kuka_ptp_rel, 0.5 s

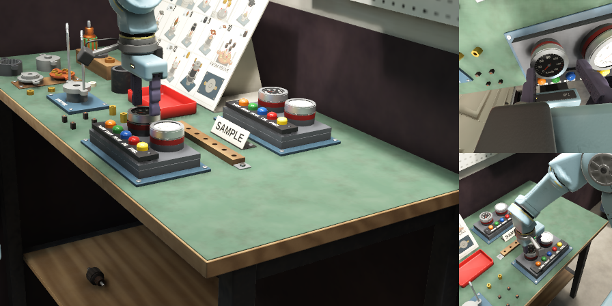R joints -6 25 0 118 -11 42 -4, 491 45 85, 0 0 -100, -2 -100 0, 59. Torso joints 502. Camera -102 -1146 496, 52 78 -36, 84 -55 3

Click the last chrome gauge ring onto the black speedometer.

PTP_REL {A1 -0.01, A2 1.21, A3 0.02, A4 0.48, A5 0.53, A6 -1.94, A7 0.58}
GRIP(44.1)
